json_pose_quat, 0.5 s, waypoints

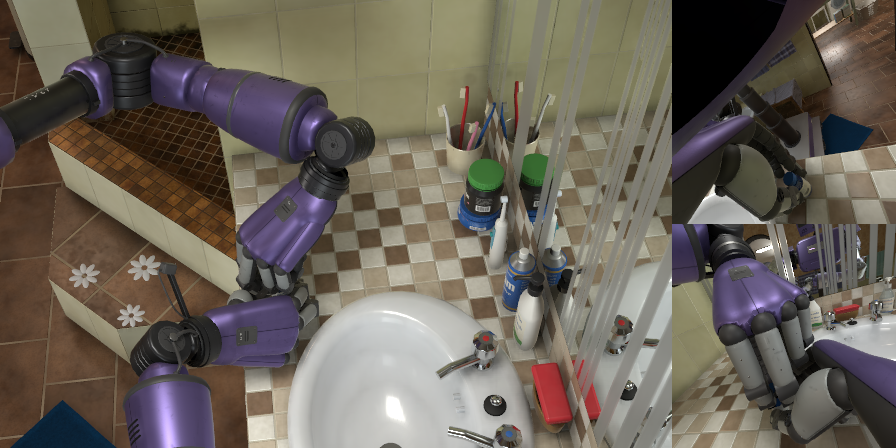R 598 411 892, 17 75 -63, 98 -21 2, 26, tips 25 56 217, 42 108 220, 11 108 219, -18 75 98, -39 73 89. L 603 419 945, 0 -1 -100, 88 47 0, 31, tips 26 -53 217, 42 -110 219, 11 -110 219, -17 -71 114, -37 -69 104. Camera 651 -658 2458, 4 61 -79, 99 -11 -4
{"right": {"position": [0.598, 0.411, 0.892], "rotation": [0.262, -0.701, -0.571, -0.337], "gripper": 0.026, "thumb": [0.025, 0.056, 0.217], "index": [0.042, 0.108, 0.220], "middle": [0.011, 0.108, 0.219], "ring": [-0.018, 0.075, 0.098], "little": [-0.039, 0.073, 0.089]}, "left": {"position": [0.603, 0.419, 0.945], "rotation": [0.002, 0.516, 0.856, -0.002], "gripper": 0.031, "thumb": [0.026, -0.053, 0.217], "index": [0.042, -0.110, 0.219], "middle": [0.011, -0.110, 0.219], "ring": [-0.017, -0.071, 0.114], "little": [-0.037, -0.069, 0.104]}}

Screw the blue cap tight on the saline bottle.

{"right": {"position": [0.598, 0.411, 0.891], "rotation": [0.262, -0.701, -0.571, -0.338], "gripper": 0.011, "thumb": [0.027, 0.079, 0.210], "index": [0.040, 0.095, 0.216], "middle": [0.011, 0.098, 0.216], "little": [-0.038, 0.073, 0.089]}, "left": {"position": [0.603, 0.422, 0.970], "rotation": [0.000, 0.509, 0.861, -0.002], "thumb": [0.027, -0.054, 0.217], "index": [0.041, -0.111, 0.220], "middle": [0.011, -0.111, 0.219], "ring": [-0.017, -0.071, 0.116], "little": [-0.037, -0.069, 0.103]}}
